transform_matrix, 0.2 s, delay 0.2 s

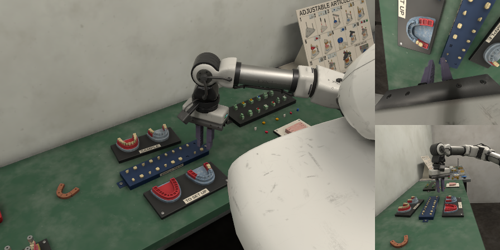R 678 30 63, -1 0 -100, 73 68 0, 16. Base. Camera -19 338 689, 75 -28 -60, -36 -93 -1
matrix: -0.683 0.731 -0.005 0.678 0.731 0.683 0.000 0.030 0.004 -0.003 -1.000 0.063; gripper: 0.016
base: 0.000 0.000 0.000

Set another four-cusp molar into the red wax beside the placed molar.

matrix: -0.423 0.906 0.002 0.698 0.906 0.423 0.001 0.024 0.000 0.002 -1.000 0.057
